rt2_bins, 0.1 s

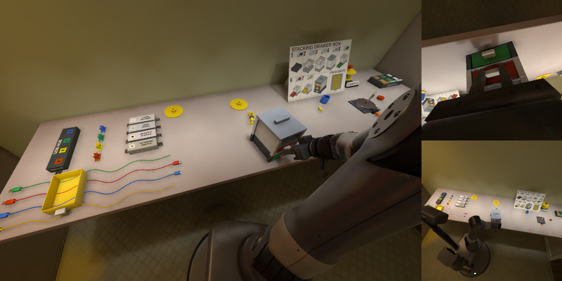R 437 -125 80, 51 30 -81, -51 86 0, 31. Base. Camera 16 160 613, 64 6 -77, 9 -100 0

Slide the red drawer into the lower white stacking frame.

0 128 128 128 128 128 128 151 128 128 128
